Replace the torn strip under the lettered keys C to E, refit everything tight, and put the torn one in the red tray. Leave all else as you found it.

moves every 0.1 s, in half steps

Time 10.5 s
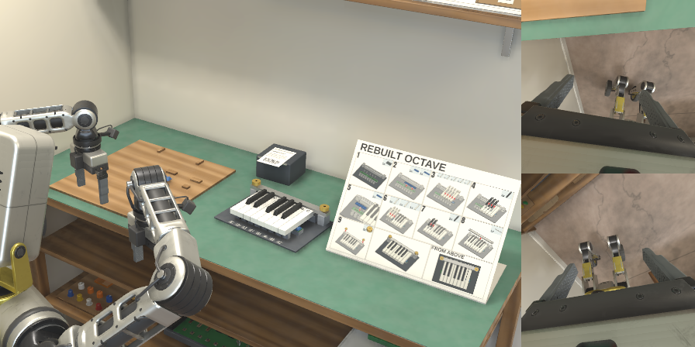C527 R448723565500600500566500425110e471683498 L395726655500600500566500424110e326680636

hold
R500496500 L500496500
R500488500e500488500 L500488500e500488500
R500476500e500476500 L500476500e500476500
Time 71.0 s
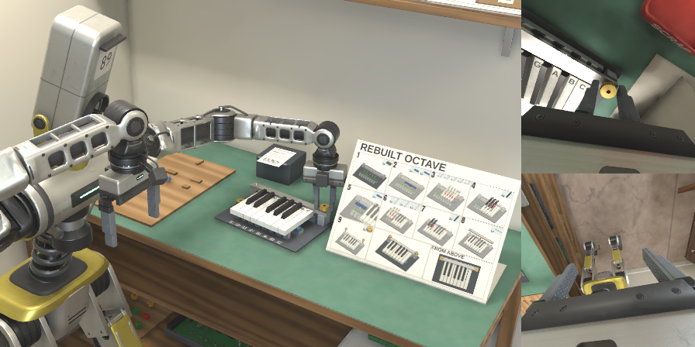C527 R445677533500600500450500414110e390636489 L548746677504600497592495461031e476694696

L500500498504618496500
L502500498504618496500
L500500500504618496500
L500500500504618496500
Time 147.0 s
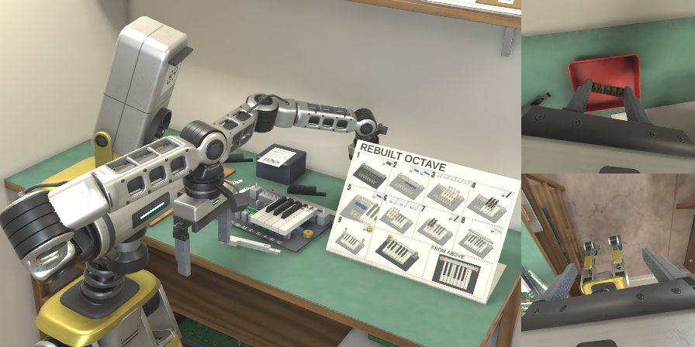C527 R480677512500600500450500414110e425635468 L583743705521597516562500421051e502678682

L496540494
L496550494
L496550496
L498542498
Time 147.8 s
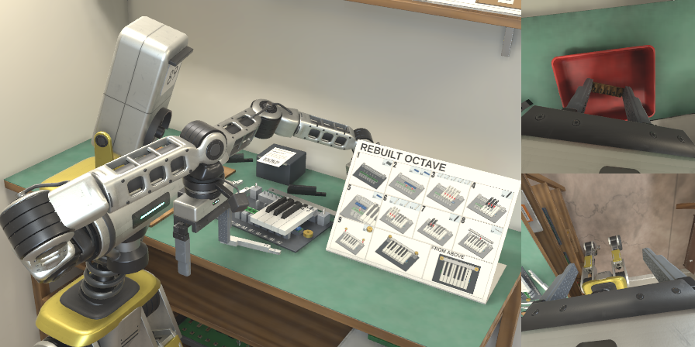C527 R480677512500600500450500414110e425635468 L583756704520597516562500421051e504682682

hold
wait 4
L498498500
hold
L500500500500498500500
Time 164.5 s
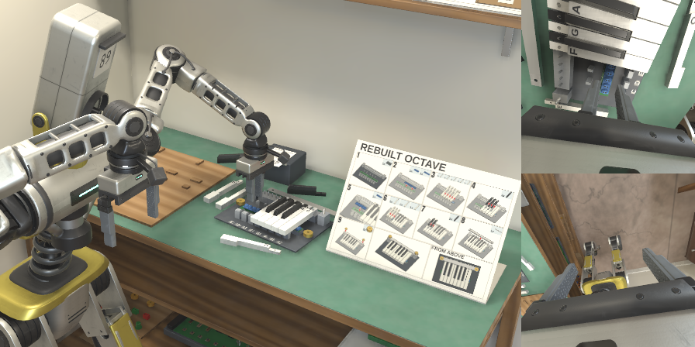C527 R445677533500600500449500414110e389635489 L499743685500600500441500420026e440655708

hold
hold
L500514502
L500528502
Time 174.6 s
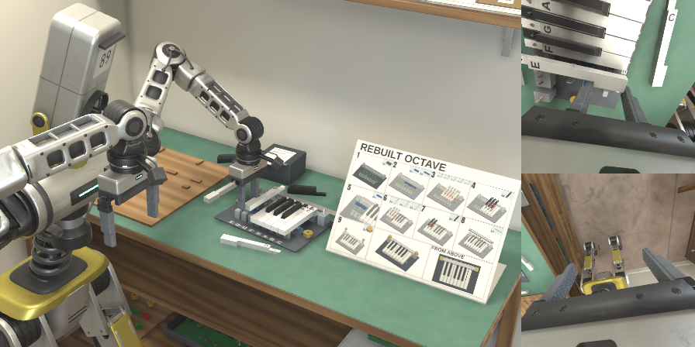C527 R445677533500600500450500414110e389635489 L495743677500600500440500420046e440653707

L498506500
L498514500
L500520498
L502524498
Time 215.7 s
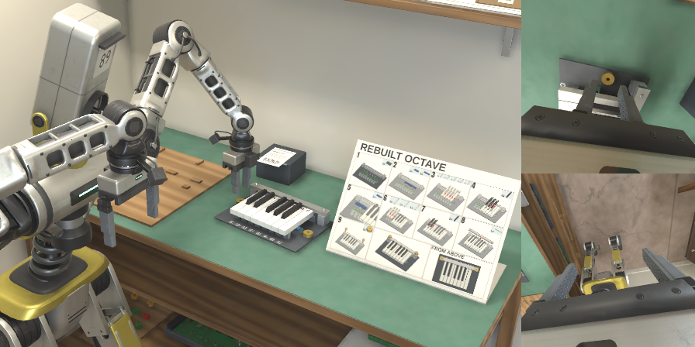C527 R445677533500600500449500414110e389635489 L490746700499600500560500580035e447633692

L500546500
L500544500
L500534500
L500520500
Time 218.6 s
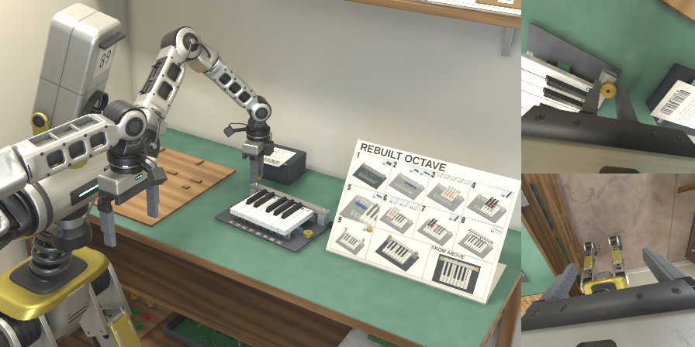C527 R445677533500600500449500414110e389635489 L500742712499600500537500593024e451638694

L500504500
L500508500
L500512500
L500514498
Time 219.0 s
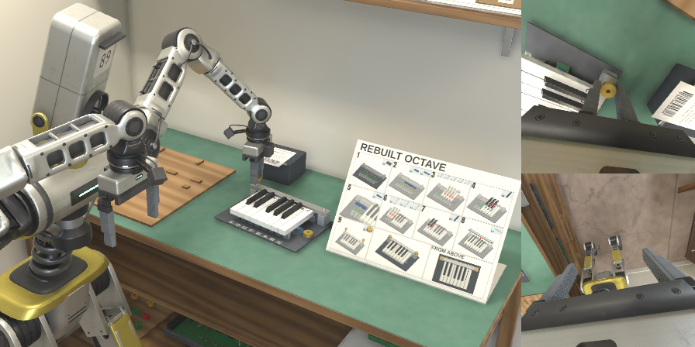C527 R445677533500600500449500414110e389635489 L500744712499600500537500593024e451639695

L500512500
L500508500
L500504500500498498500
hold
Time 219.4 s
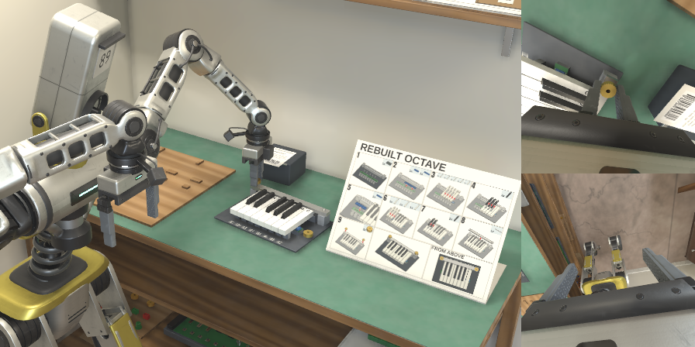C527 R445677533500600500449500414110e389635489 L500745712499600500537500593024e452640695

hold
L500502500500550500500
L500502500500600500500
L500502500500618500500
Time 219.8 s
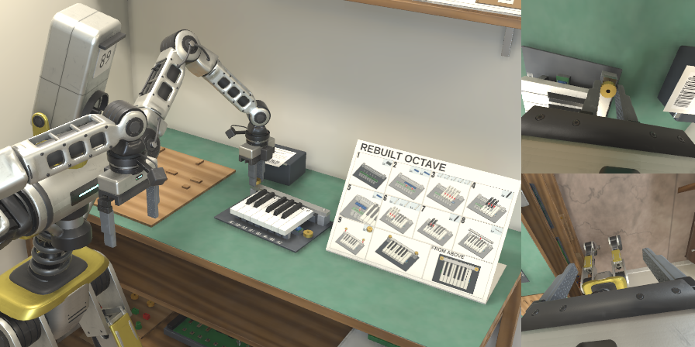C527 R445677533500600500450500414110e389635489 L500745712500600500568500574024e449642698

L500502500500618500500e479522521
L500502500500618500500
L500502500500618502500
L500502500500618502500
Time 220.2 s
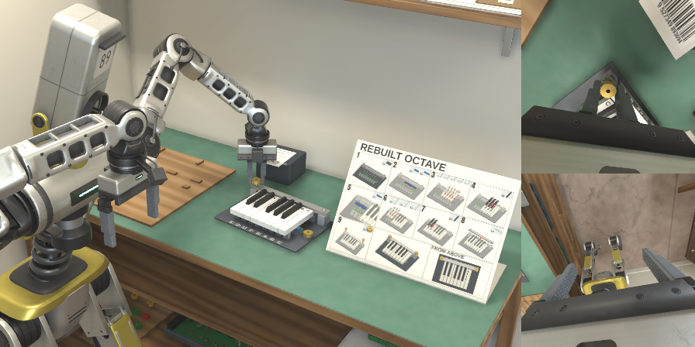C527 R445677533500600500449500414110e389635489 L500745712500600501600500504024e444646702

L500502500500618502500
L500502500500618502500
L500502500500618502500
L500502500500618502500
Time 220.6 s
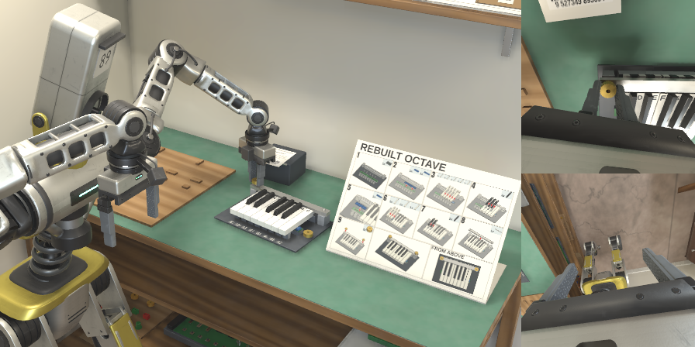C527 R445677533500600500449500414110e389635489 L500745712500600501557501418024e440652706

L500502500500618502500
L500502500500618502500
L500502500500618502500
L500502500500618502500
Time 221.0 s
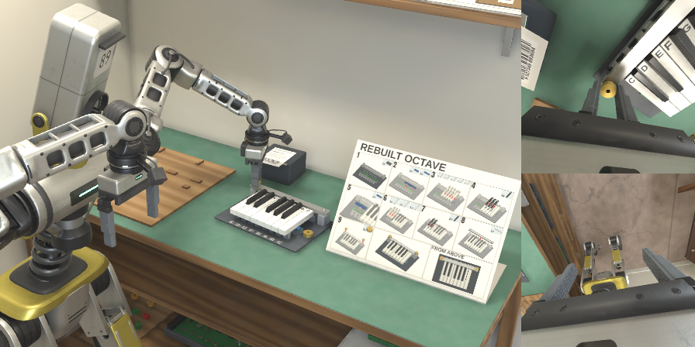C527 R445677533500600500449500414110e389635489 L500745712500600501471501404024e437656708

L500502500498618500500
L500502498498618500500
L500502498500618502500
L500502498500618502500
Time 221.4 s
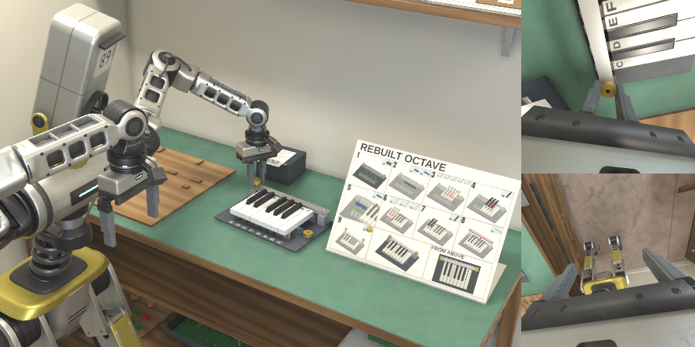C527 R445677533500600500450500414110e389635489 L500745712500600501407500462024e435660710

L500502498500618502500
L500502498498618502500
L500502498498618502500
L500502498500618502500
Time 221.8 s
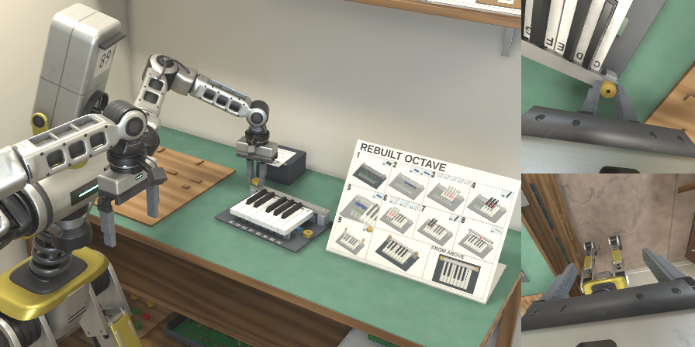C527 R445677533500600500450500414110e389635489 L500745712500600500408500539024e434663711

L500502498500610502500
L500502500500568502500
L500502500500524500500
hold
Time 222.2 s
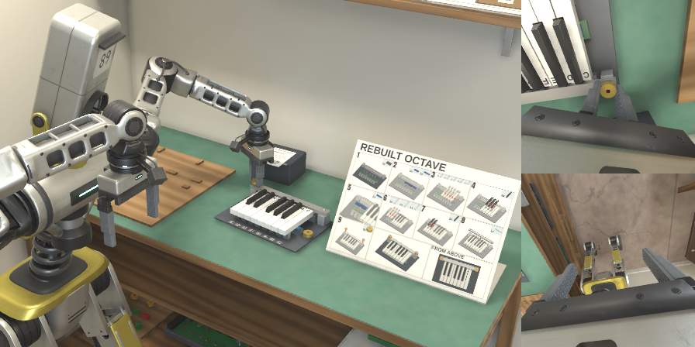C527 R445677533500600500449500414110e389635489 L500745712500600501449499586024e433664711

hold
L500502498500452500510
L500502498500404500506
L500502500500386500500
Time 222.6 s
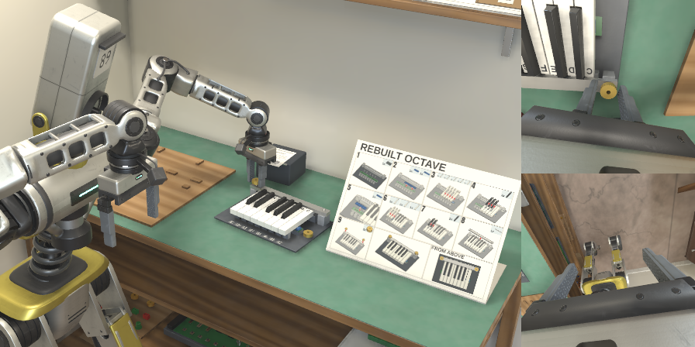C527 R445677533500600500449500414110e389635489 L500746711500600500430499572034e434663711

L500500502500386500500
L500498502502386500500
L502498500502386500500
L500500500500386498500
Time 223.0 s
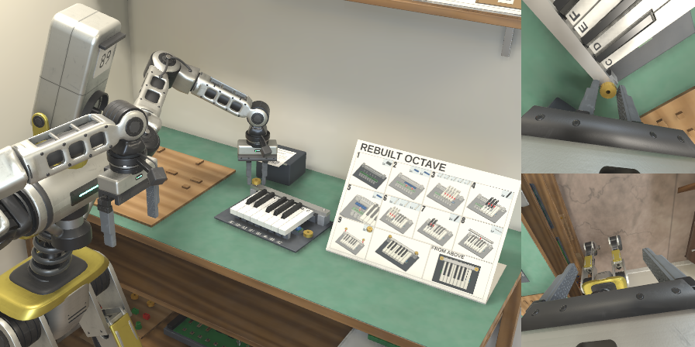C527 R445677533500600500449500414110e389635489 L500746712499600501400499493030e436660710

L500500500500386498500
L500500500500386500500
L500500500500386500500
L500500500500386500500
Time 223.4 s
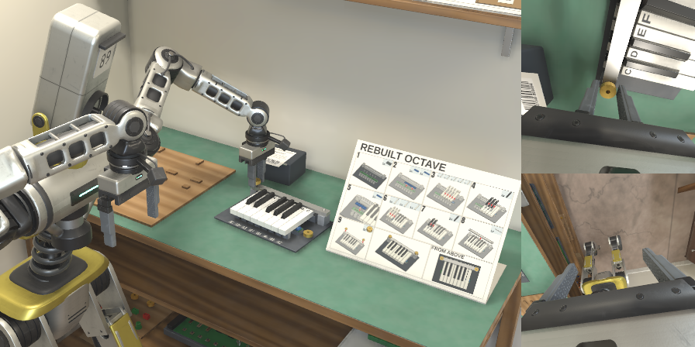C527 R445677533500600500449500414110e389635489 L500746712500600500450500414030e437656708

L500500500500386500500
L500500500502386500500
L500500500502388500500
L500500500500388498500
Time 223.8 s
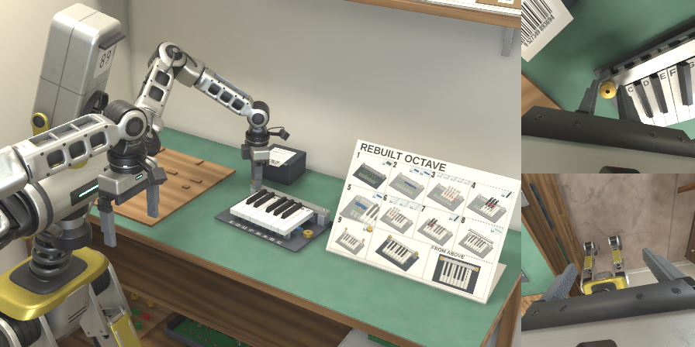C527 R445677533500600500449500414110e389635489 L500746712499600501523501403030e440652706

L500498500500386498500
L500498500500386500500
L500500500500386500500
L500500500500386500500
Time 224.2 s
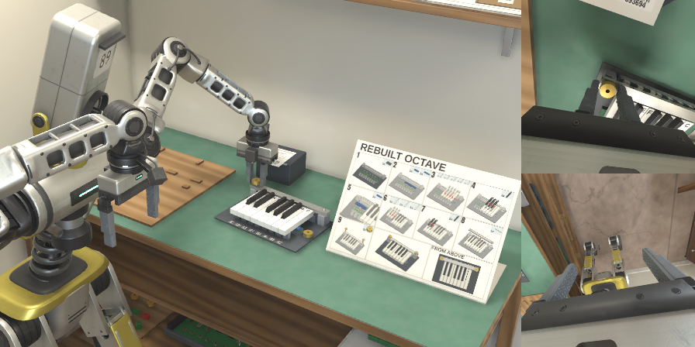C527 R445677533500600500449500414110e389635489 L500746712499600501593501464030e443648704

L500500500500386498500
L500500500500386498500
L500500500500386500500
L500500500500388500500
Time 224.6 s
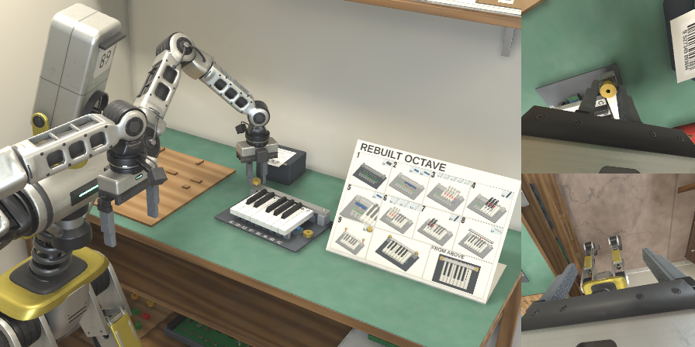C527 R445677533500600500449500414110e389635489 L500746712500600500588500548030e447644700

L500500500502388500500
L500500500502386500500
L500500500500394498500
L500500500500434498500
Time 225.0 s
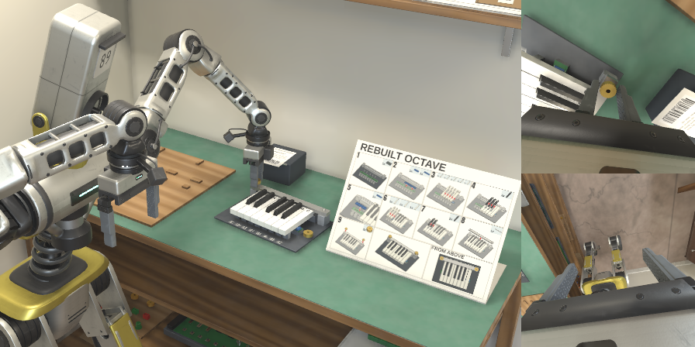C527 R445677533500600500449500414110e389635489 L500746712500600501523500597030e453639695

L500500500500478500500
hold
hold
L500500500500548500469
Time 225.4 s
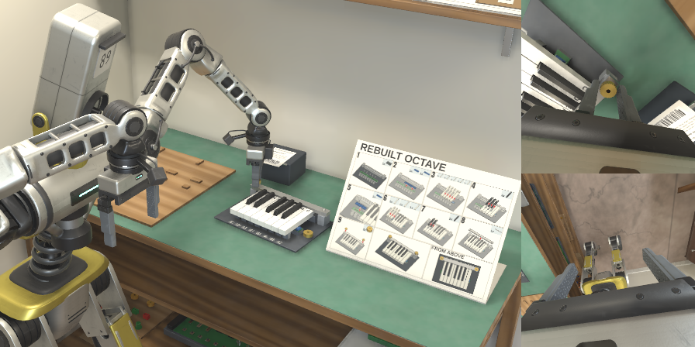C527 R445677533500600500450500414110e389635489 L500746712500600500513500599030e453639694

L500500500500596500500
L498500500500614502500
L498500500500614502500e477520523
L498500500498612502500
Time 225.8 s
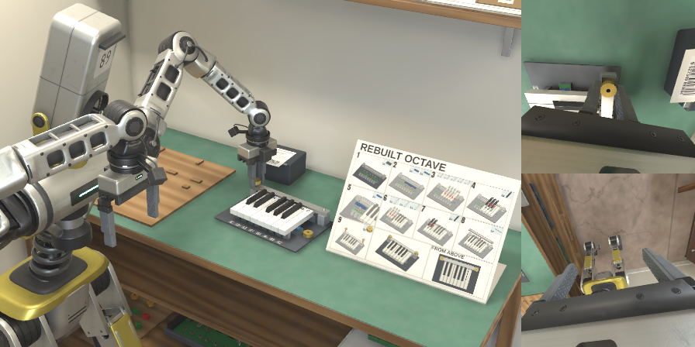C527 R445677533500600500450500414110e389635489 L500746711500600501580500560025e448643699

L500500502498614500500
L500500502498614500500
L500500502500614502500
L500500502500614500500
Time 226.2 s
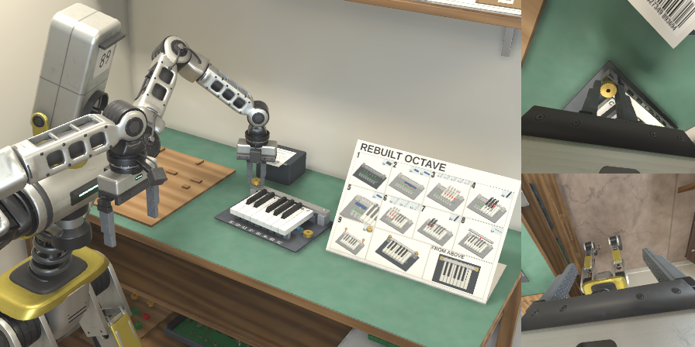C527 R445677533500600500449500414110e389635489 L500746711500600500598500478025e442648704

L502500502500612500500
L502500502500612502500
L502500502500614500500
L502500500500614500500
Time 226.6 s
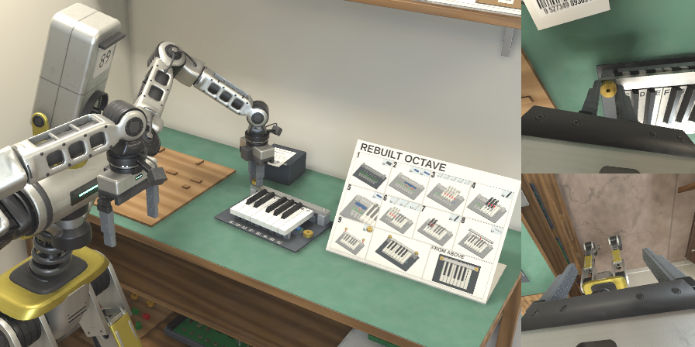C527 R445677533500600500450500414110e389635489 L500746712500600500547500412025e439653707

L502500500500614500500
L502500500500614500500
L502500500500614500500
L502500498500614500500
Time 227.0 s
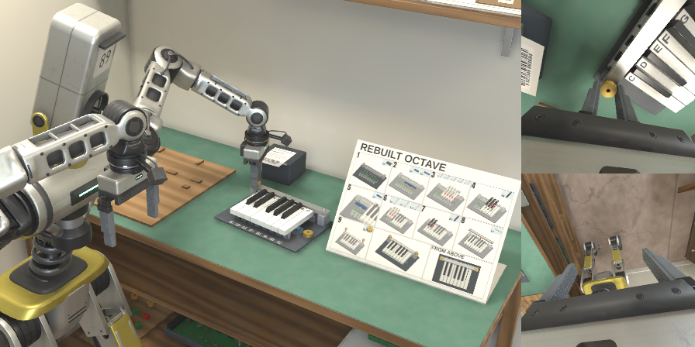C527 R445677533500600500449500414110e389635489 L500746712500600501474501404025e436657709

L502500498500614502500
L502500498500614502500
L502500498498614500500
L502500498498614500500
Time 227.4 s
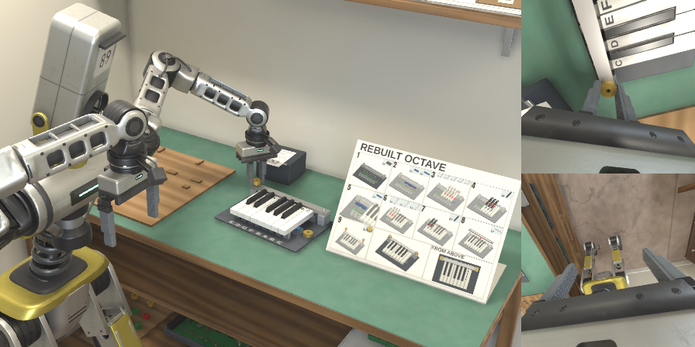C527 R445677533500600500449500414110e389635489 L500746712500600501405500467025e435660710

L502500496498614502500
L500500496498614502500
L500500496498614502500
L500500496500614502500
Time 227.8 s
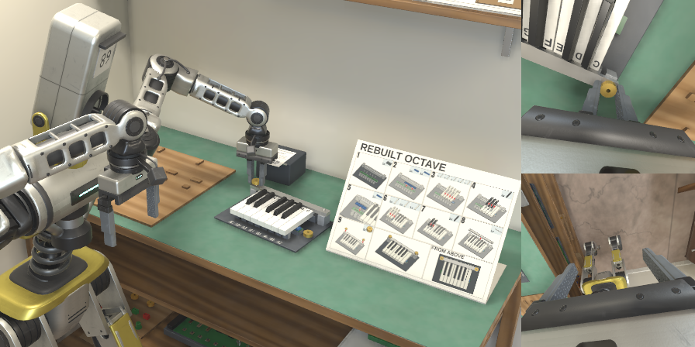C527 R445677533500600500449500414110e389635489 L500746712500600501414500551025e434663711

L500500498500606502500
L498500498500566502500
hold
L498500498
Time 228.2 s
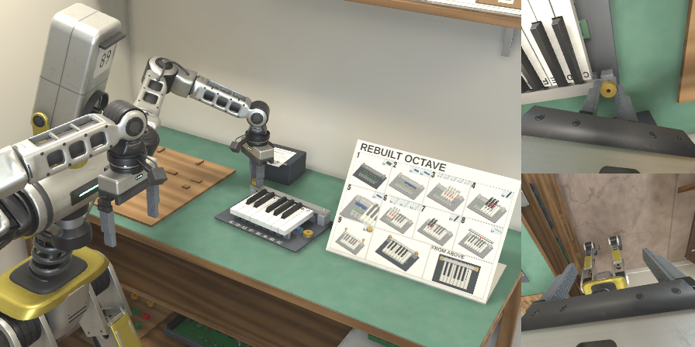C527 R445677533500600500449500414110e389635489 L501746712500600501450499586025e433664711

hold
L498500498500492502510
L498500498500452500506
L500500500500408500500
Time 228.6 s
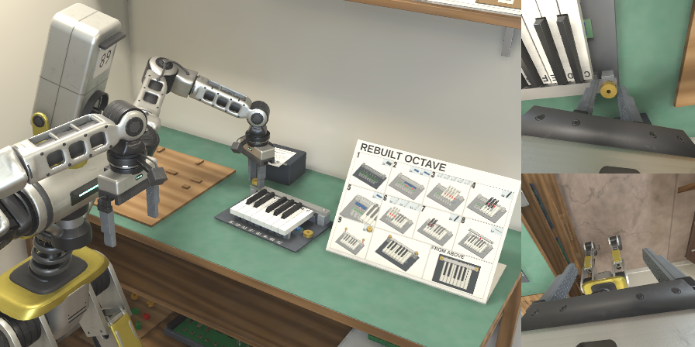C527 R445677533500600500449500414110e389635489 L500746711500600501437499578031e433664711

L500500502500388500500
L500500500500386500500
L500500500500386500500
L500500500502386500500
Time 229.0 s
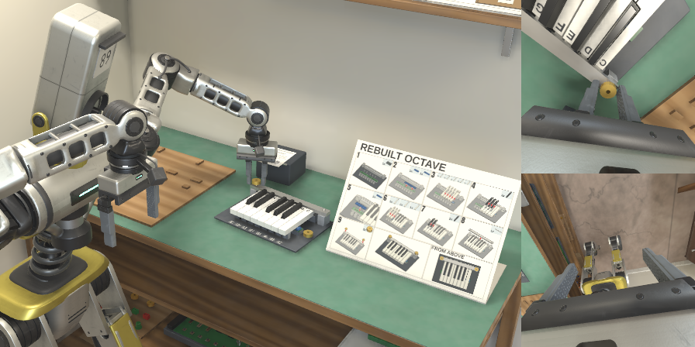C527 R445677533500600500449500414110e389635489 L500746712499600500400499504031e435661710

L500500500502386500500
L500500500500386500500
L500500500500386498500
L500500500500386498500
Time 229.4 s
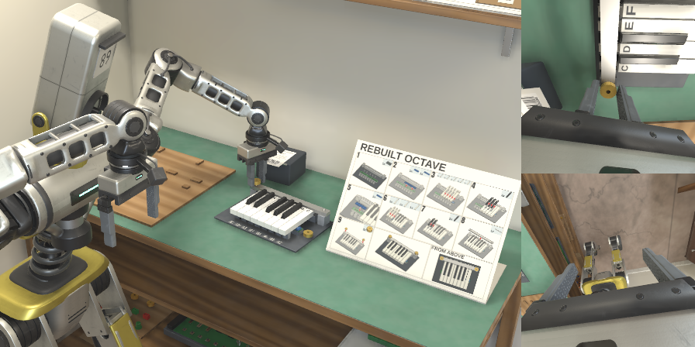C527 R445677533500600500449500414110e389635489 L500746712500600501433500426031e437658709

L500500500500388500500
L500500500500388500500
L500500500500386500500
L500500500500386500500
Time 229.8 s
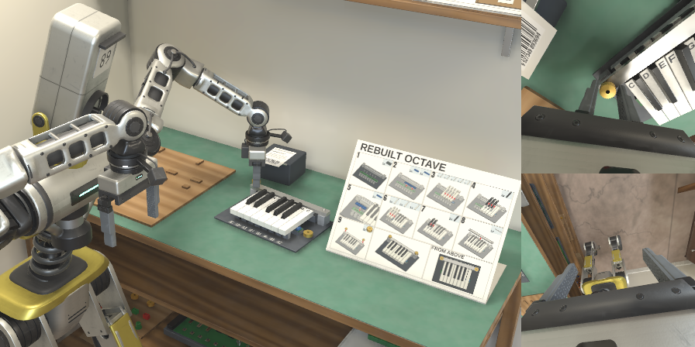C527 R445677533500600500449500414110e389635489 L500746712499600500512500401031e439654707

L500500500502386500500
L500500500502386500500
L500498500500386498500
L500500500500386498500
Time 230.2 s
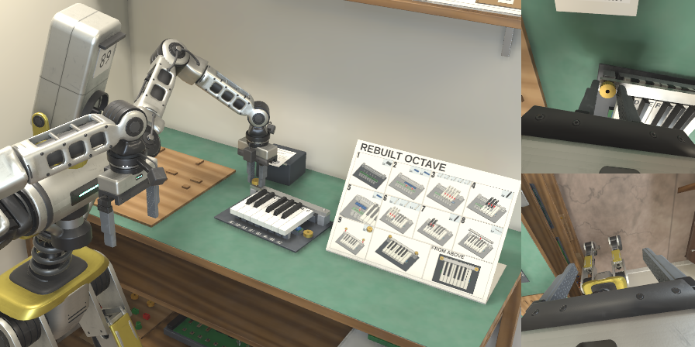C527 R445677533500600500449500414110e389635489 L500746712499600501577501436031e442650705

L500500500500386500500
L500500500500388500500
L500500500500388498500
L500500500502386498500
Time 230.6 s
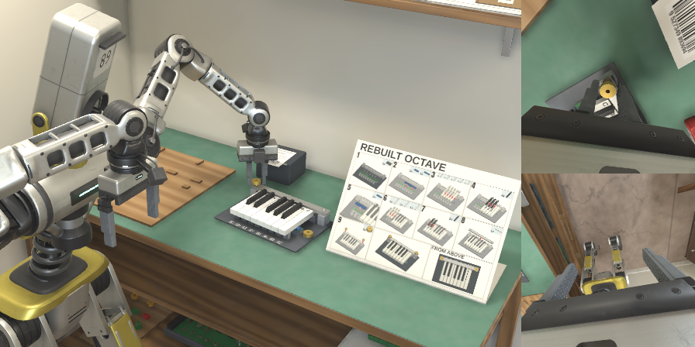C527 R445677533500600500449500414110e389635489 L500746712500600500596500527031e446645701

L500500500502386500500
L500500498500386500500
L500500500500386498500
L500498500500394498500
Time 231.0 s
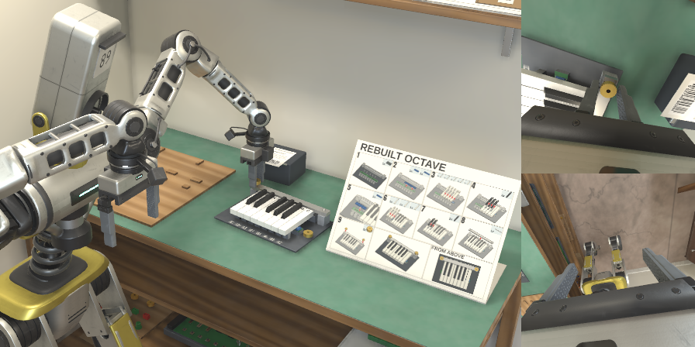C527 R445677533500600500449500414110e389635489 L500746712500600501541500591031e451641697

L500500500500436500500
L500500500500478500500
hold
hold
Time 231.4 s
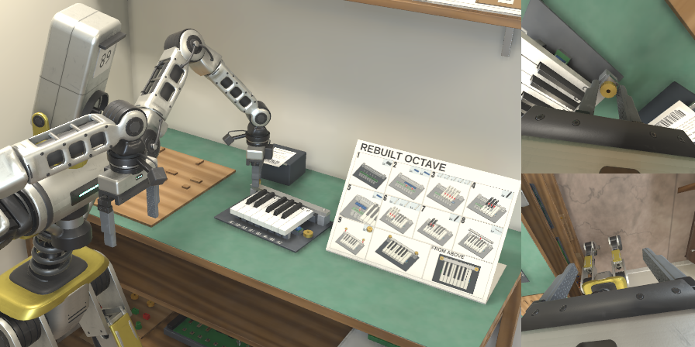C527 R445677533500600500450500414110e389635489 L500746712500600500513500599031e453639695

L500500500500550500469
L500500500500596500500
L500502500500612502500
L498502500500614502500
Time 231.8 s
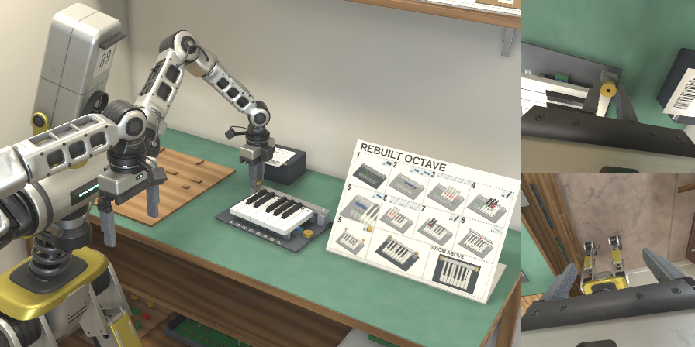C527 R445677533500600500450500414110e389635489 L500746712500600501565500576024e448642699

L500502500498614502500
L500502500498614502500
L500502502500614500500
L500502502500614500500e485518513
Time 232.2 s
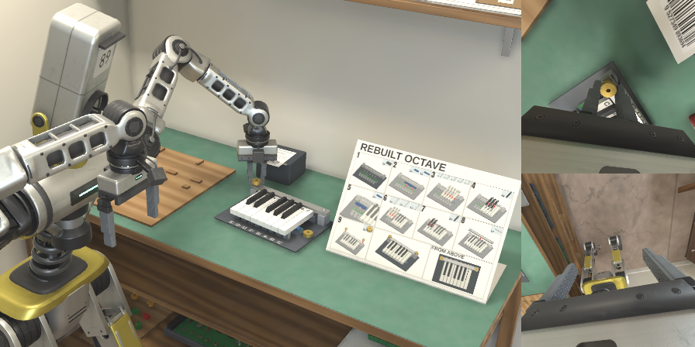C527 R445677533500600500449500414110e389635489 L500746711500600501600500500024e443648703

L500502502498614500500
L502502502498614502500
L502502502500612502500
L502502500500612500500
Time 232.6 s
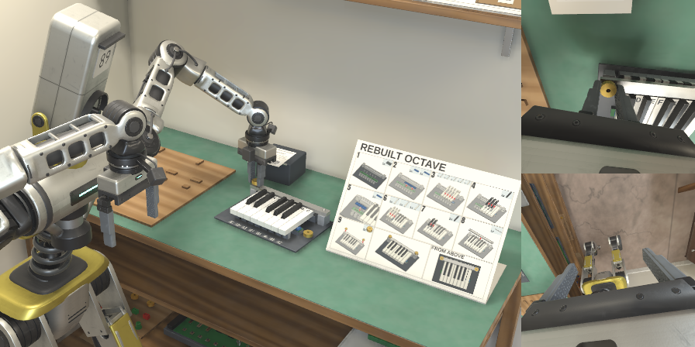C527 R445677533500600500449500414110e389635489 L500746711499600500573501431024e440652706

L502502500500614500500
L502502500500614500500
L502502500500614500500
L502502500500614500500
